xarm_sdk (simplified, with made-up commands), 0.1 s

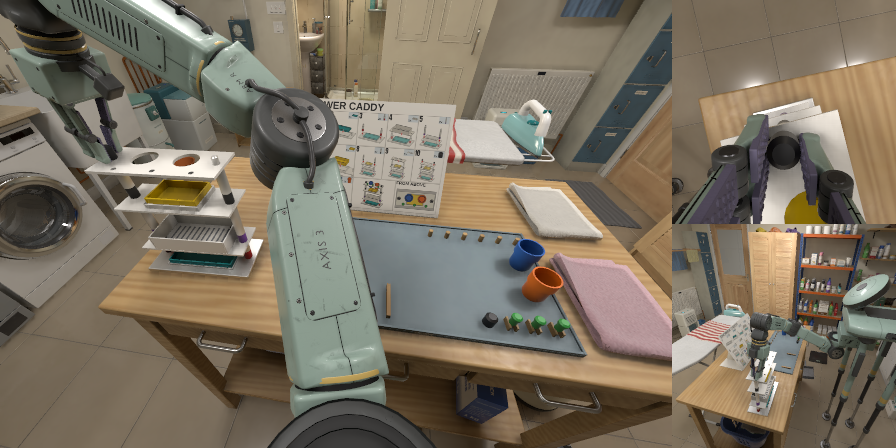R 606 475 287, 5 24 -97, 98 -22 0, 20. Base. Head 8 42. Camera 237 10 493, 73 10 -67, 14 -99 0
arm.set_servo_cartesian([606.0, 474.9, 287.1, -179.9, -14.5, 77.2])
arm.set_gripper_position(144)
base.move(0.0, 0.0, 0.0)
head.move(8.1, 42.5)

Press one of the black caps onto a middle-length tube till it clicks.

arm.set_servo_cartesian([608.9, 475.4, 280.1, -179.9, -13.8, 77.2])
arm.set_gripper_position(77)
head.move(8.1, 42.4)
